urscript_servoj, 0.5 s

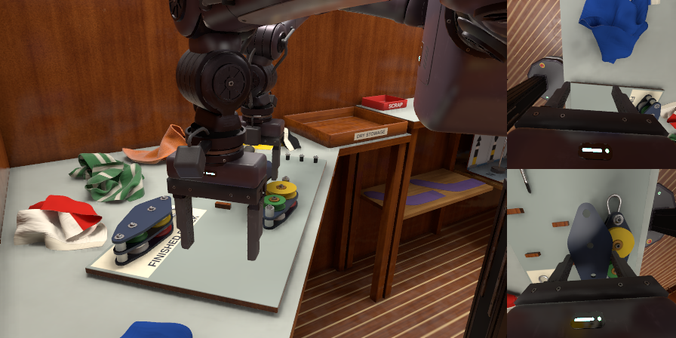R joints 101 14 -113 98 -69 7 83, 444 -22 94, 0 0 -100, -100 0 0, 72. L joints 123 76 -126 120 -82 4 42, 385 347 146, 0 0 -100, 100 1 0, 79. Torso joints 730. Base. Camera 223 736 416, 27 -89 -37, -96 -29 0
servoj([1.7567, 0.2484, -1.9671, 1.7031, -1.2025, 0.1257, 1.4433]) # right
rq_move(87) # right
servoj([2.1383, 1.3313, -2.2024, 2.0927, -1.4350, 0.0696, 0.7345]) # left
rq_move(71) # left
set_torso([0.730])
set_base([0.000, 0.000, 0.0000])

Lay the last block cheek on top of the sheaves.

servoj([1.7093, 0.2278, -1.9392, 1.8460, -1.2139, 0.0349, 1.6093]) # right
rq_move(110) # right
servoj([2.1382, 1.3292, -2.2020, 2.0923, -1.4347, 0.0700, 0.7357]) # left
set_base([0.000, 0.000, -0.0001])
